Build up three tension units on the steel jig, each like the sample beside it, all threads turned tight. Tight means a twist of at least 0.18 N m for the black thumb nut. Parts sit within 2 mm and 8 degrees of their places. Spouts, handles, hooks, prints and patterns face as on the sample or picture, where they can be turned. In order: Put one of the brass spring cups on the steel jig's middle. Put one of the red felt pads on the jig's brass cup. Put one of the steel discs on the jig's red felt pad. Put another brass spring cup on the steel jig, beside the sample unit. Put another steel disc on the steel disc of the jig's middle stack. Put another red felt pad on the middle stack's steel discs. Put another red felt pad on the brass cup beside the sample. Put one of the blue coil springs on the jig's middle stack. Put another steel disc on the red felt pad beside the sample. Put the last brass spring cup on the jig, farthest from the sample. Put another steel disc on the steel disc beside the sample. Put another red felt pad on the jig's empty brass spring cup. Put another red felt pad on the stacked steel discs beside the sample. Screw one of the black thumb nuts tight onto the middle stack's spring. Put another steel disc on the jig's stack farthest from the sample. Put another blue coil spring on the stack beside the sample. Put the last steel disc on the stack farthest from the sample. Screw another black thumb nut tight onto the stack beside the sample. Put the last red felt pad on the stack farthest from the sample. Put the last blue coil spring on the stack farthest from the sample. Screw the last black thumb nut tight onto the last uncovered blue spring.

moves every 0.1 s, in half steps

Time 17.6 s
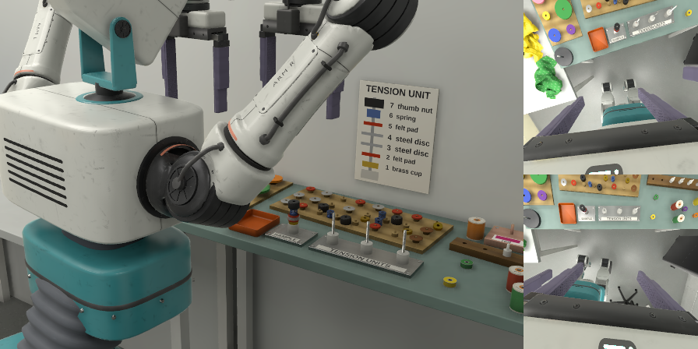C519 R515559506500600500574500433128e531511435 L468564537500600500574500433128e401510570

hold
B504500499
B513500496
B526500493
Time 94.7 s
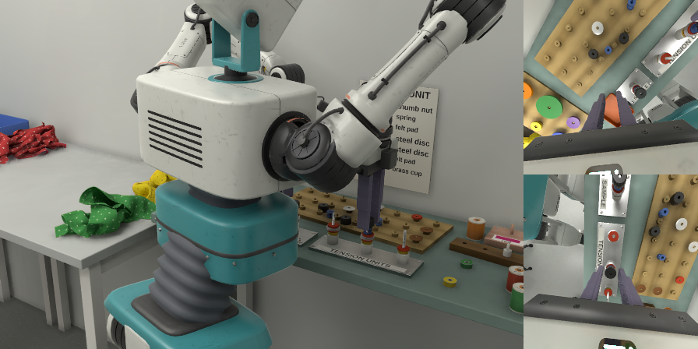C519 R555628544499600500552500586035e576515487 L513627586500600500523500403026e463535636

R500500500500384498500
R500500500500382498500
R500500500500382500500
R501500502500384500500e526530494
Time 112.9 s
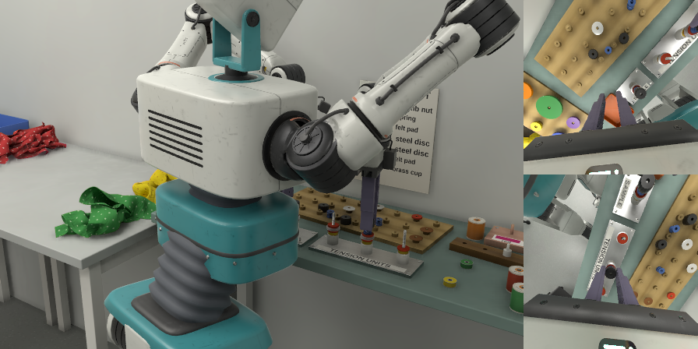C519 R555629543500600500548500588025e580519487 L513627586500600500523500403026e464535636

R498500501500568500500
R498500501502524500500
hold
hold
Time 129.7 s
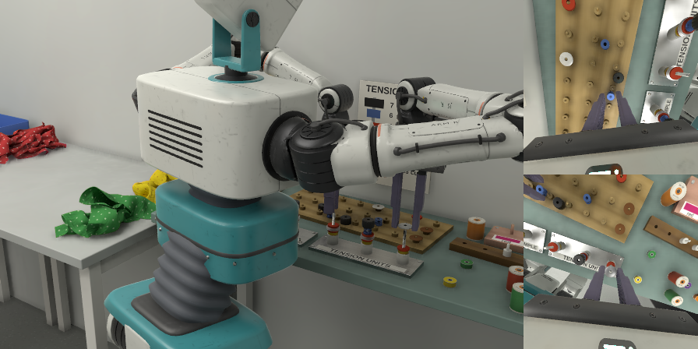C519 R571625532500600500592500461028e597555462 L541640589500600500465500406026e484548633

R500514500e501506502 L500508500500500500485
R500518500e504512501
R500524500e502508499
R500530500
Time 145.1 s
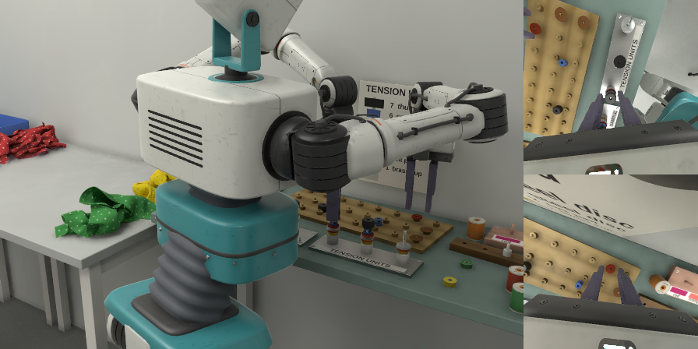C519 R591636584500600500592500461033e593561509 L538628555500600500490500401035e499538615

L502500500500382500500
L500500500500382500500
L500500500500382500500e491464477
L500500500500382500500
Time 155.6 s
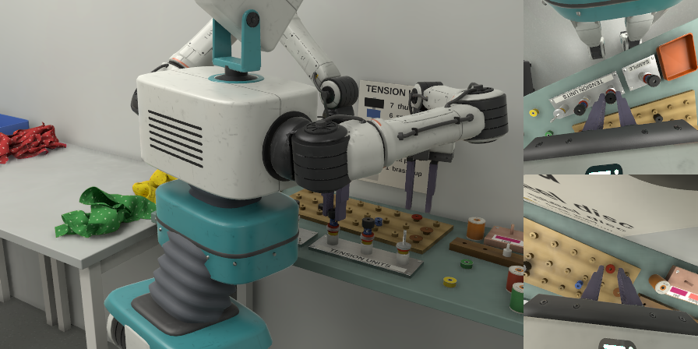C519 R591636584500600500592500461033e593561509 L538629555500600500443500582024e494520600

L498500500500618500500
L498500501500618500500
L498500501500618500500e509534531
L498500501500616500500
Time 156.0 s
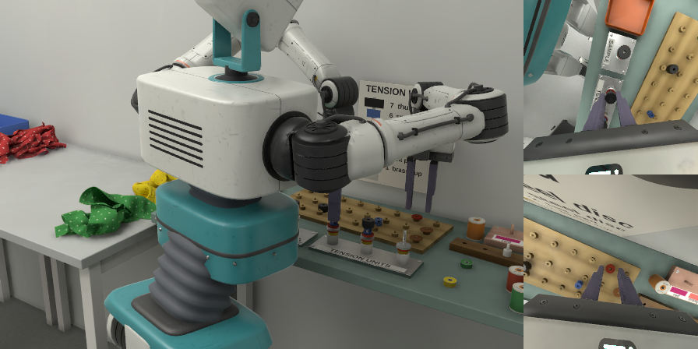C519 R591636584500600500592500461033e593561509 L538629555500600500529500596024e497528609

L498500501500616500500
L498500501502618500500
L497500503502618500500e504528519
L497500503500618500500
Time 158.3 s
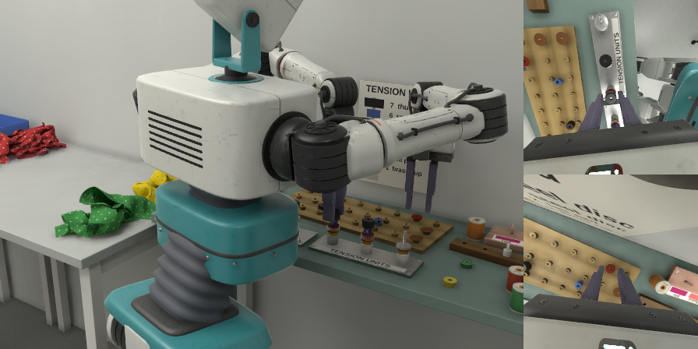C519 R591636584500600500592500461033e593562509 L538629555500600500445500416034e501553620

L499500498
hold
hold
hold
L500500500500450500500e496482499
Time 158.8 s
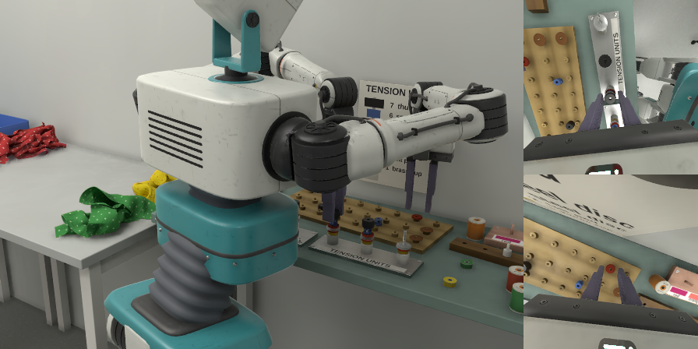C519 R591636584500600500592500461033e593562509 L538629555500600500445500416034e501553620

L500500500500400500500
L500500500500384500500
L500500500500384500500
L500500500500382500500e496474493
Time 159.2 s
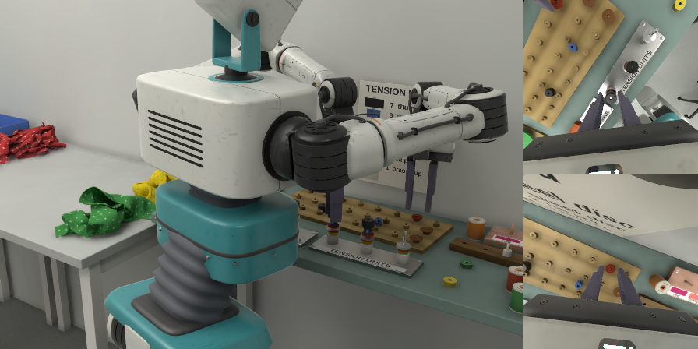C519 R591636584500600500592500461033e593561509 L538629555500600500523500403034e500548619

L500500500500382500500
L500500500500382500500
L500500500500382500500
L500500500500382500500e495470488
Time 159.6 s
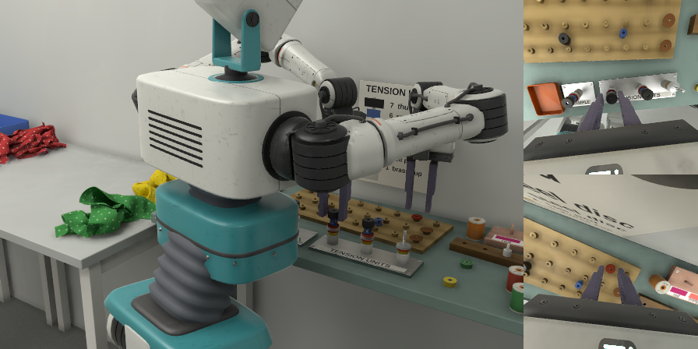C519 R591636584500600500592500461033e593561509 L538629555500600501590500457034e500543617

L500498498498382500500
L500498500498382500500
L500500500500382500500e494466482
L500500500500382500500
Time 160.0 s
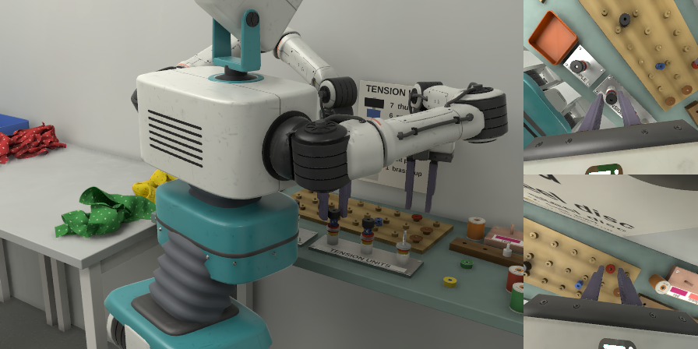C519 R591636584500600500592500461033e593561509 L538629555500600500590500544034e498536614

L500500500500382500500
L500500500500384500500e492464475
L500500498500384500500
L500500498500382500500
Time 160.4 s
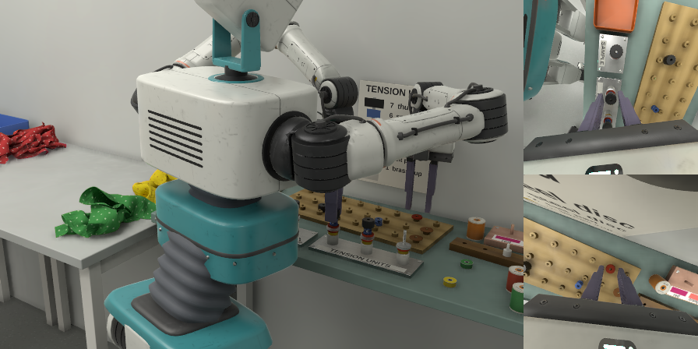C519 R591636584500600500592500461033e593562509 L538629555500600500523500597034e497528608

L500500500498382500500e489460467
L500498500498382500500
L500500500500382500500
L500500500500384500500
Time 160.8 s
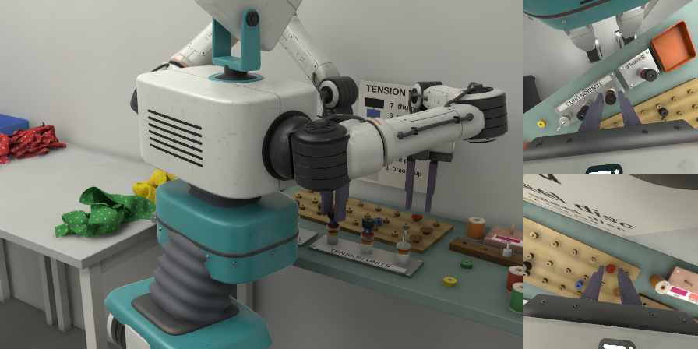C519 R591636584500600500592500461033e593561509 L538629555500600500438500578034e495519600

L500500500500384500500
L500500500500382502500
L500500500500382502500
L500500500500384500500
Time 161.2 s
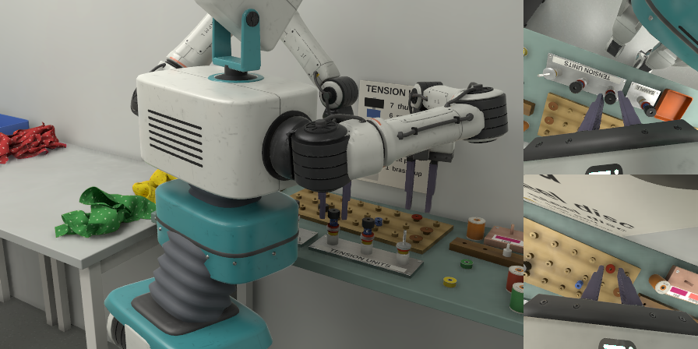C519 R591636584500600500592500461033e593561509 L538629555500600500400500500034e492512589

L500500500500392500480
L500498500500432500500
L500498500500476500500
hold
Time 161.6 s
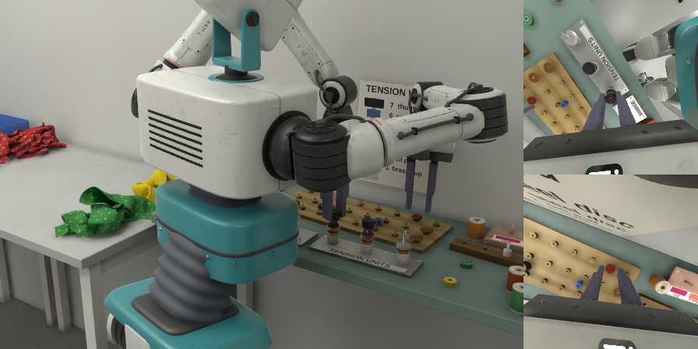C519 R591636584500600500592500461033e593561509 L538629555501600500414501450024e490509581

hold
hold
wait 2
L498502500500550502500
L498502500500600502500
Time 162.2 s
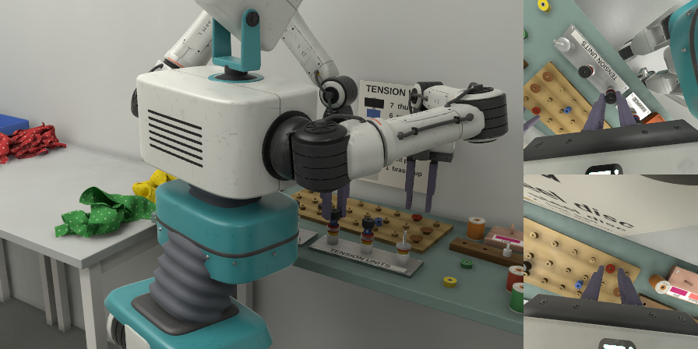C519 R591636584500600500592500461033e593561509 L538629555500600500404500473024e491510583

L498502500500618500500
L498502500500620500500
L496502499500620500500
L498502500500620500500
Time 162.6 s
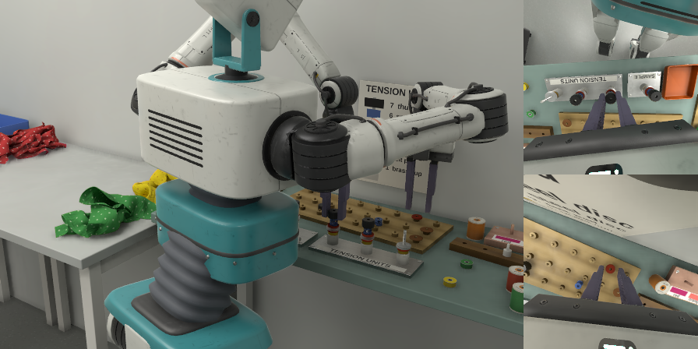C519 R591636584500600500592500461033e593561509 L538629555500600500419500558024e493516596

L496502499500620500500
L498502500500620500500
L496502499500620500500
L496502499500620500500
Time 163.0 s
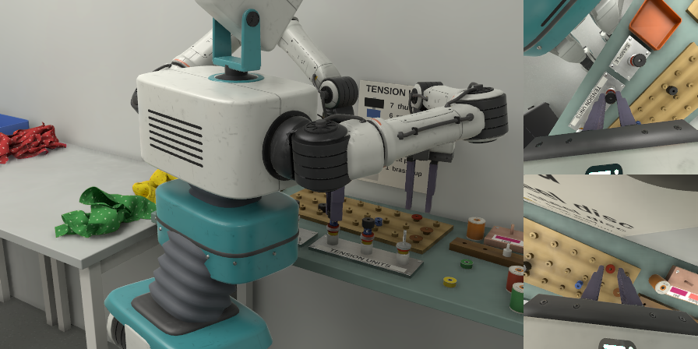C519 R591636584500600500592500461033e593561509 L538629555500600500494500600024e496525606

L496502499500620500500e507536530
L496502499500618500500
L498502501500618500500
L498502501500620500500
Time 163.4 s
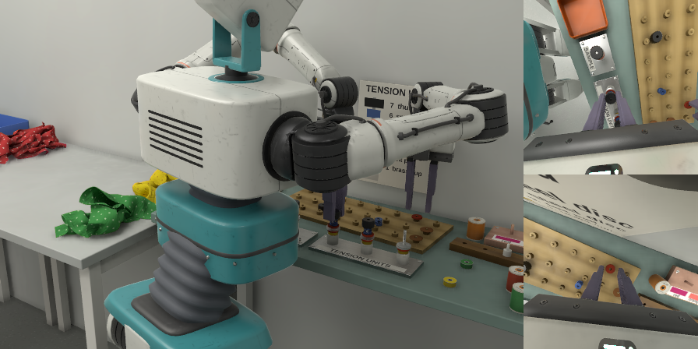C519 R591636584500600500592500461033e593561509 L538629555500600500574500567024e498533612

L498502501500620500500e508534518
L498502501500620500500
L498502501500620500500
L498502501500620500500
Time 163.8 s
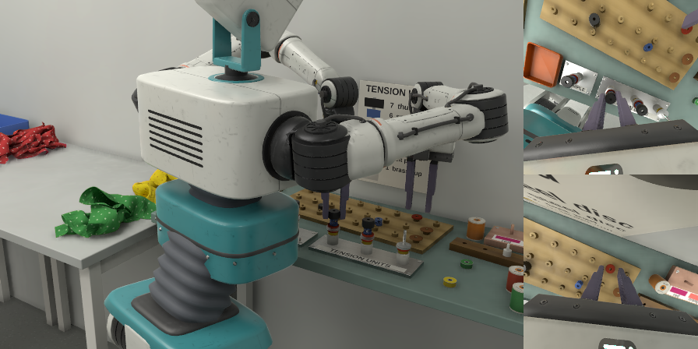C519 R591636584500600500592500461033e593561509 L538629555500600500599500484024e499540616

L498502501500618498500e504524509
L498502501500618498500
L498502501500620498500
L498502501500620500500
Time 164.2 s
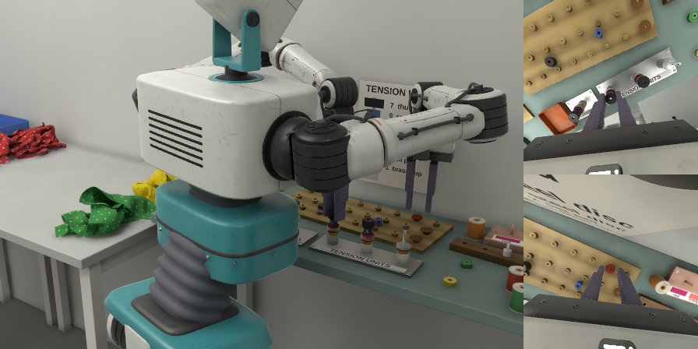C519 R591636584500600500592500461033e593561509 L538629555500600500550500413024e500546618

L498502501500620500500e502522507
L498502501500620500500
L498502501500620500500
L498502501500612500510
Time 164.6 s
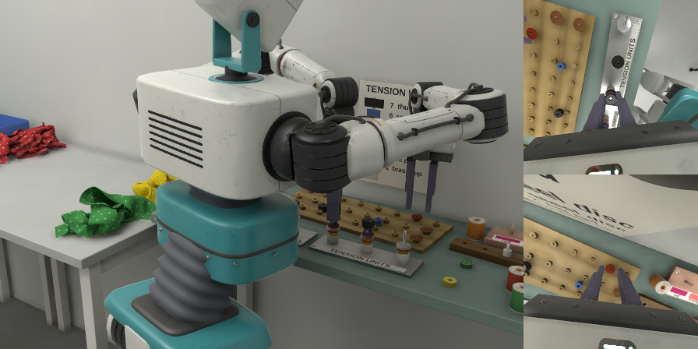C519 R591636584500600500592500461033e593562509 L538629555500600500464500407024e501551619

L498502501500570500500
hold
hold
hold
hold
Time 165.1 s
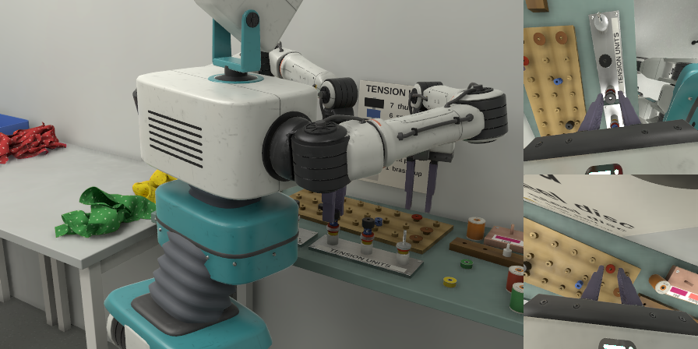C519 R591636584500600500592500461033e593562509 L538629555500600500446500416034e501553620

hold
L500500500500452500500e499484496
L500500500500404500500
L500498498500386500500
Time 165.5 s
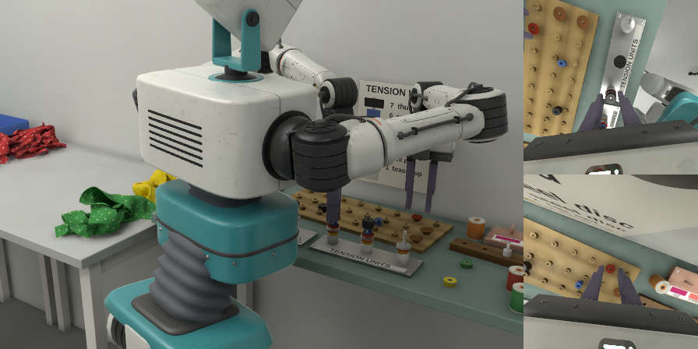C519 R591636584500600500592500461033e593561509 L538629555500600500489500401034e501551620

L500500500500384500500
L500500500500384500500
L498500500500386500500e496474491
L500500500500386500500
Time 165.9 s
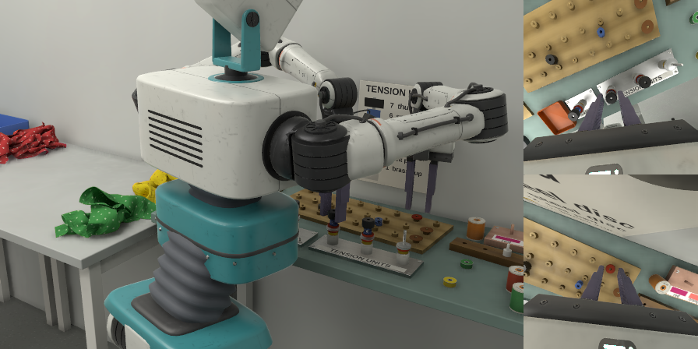C519 R591636584500600500592500461033e593561509 L538629555500600500569500428034e500546618

L500498500500384500500
L500500500500384500500e494472490
L500500500500384500500
L500500500500384500500
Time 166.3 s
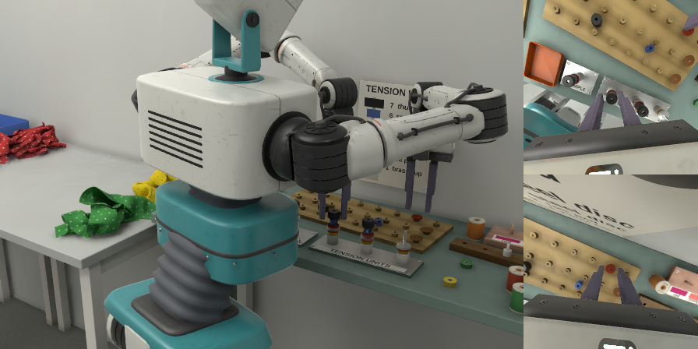C519 R591636584500600500592500461033e593562509 L538629555500600500600500508034e499540616

L502500499498384500500e493468486
L500500500498384500500
L500498500500386500500
L500500500500386500500
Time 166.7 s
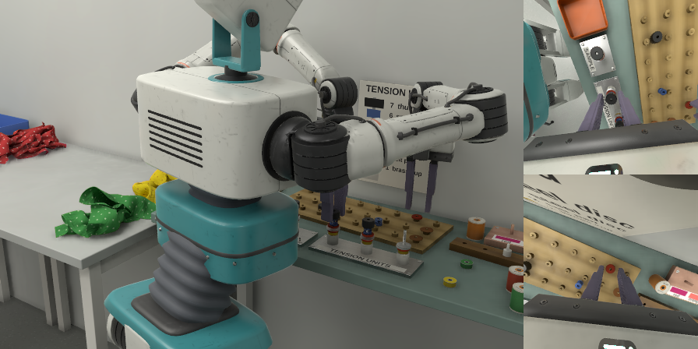C519 R591636584500600500592500461033e593561509 L538629555500600500558500581034e498533612

L500500500500384500500e492464473
L498500500500384500500
L500500500500384500500
L500500500500386500500
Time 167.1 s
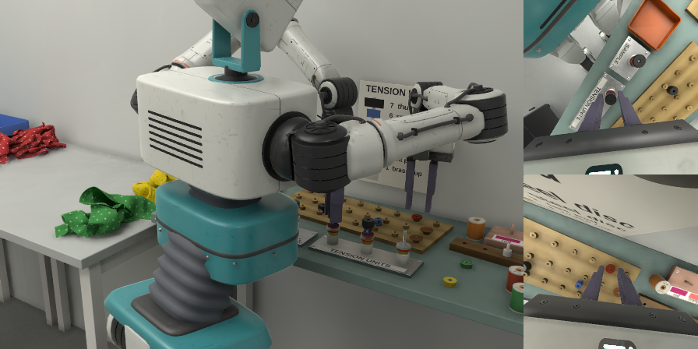C519 R591636584500600500592500461033e593562509 L538629555500600500474500597034e496526606

L500500500500386500500
L500500500500384500500e490460456
L500500500500384500500
L500498500500386500500
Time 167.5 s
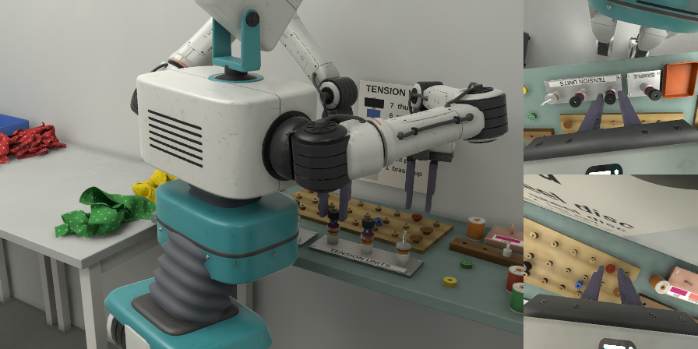C519 R591636584500600500592500461033e593561509 L538629555500600500409500542034e494517597

L500500500500394500480
L500500500500434500500
L500500500500476500500
L500500500
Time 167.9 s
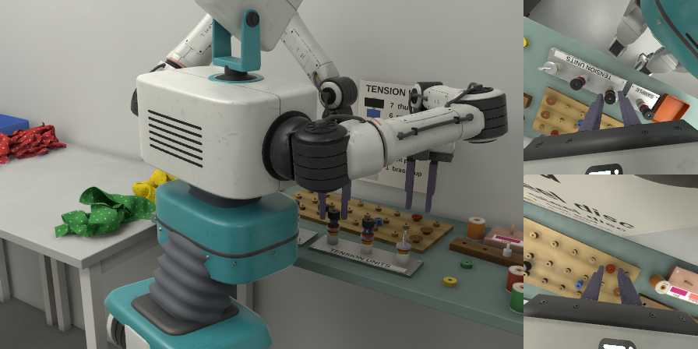C519 R591636584500600500592500461033e593561509 L538629555501600500400500502027e492513590

hold
hold
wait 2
L498500500500550502500
L498500500500598502500
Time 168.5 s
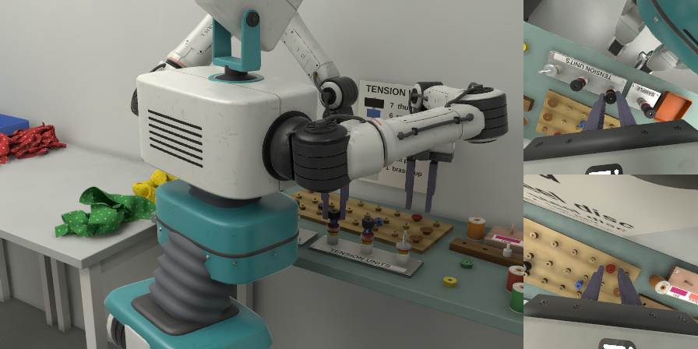C519 R591636584500600500592500461033e593561509 L538629555500600500401500516024e493514593

L498500500500616500500
L498500500500618500500
L498500500500618500500
L498500500500616500500
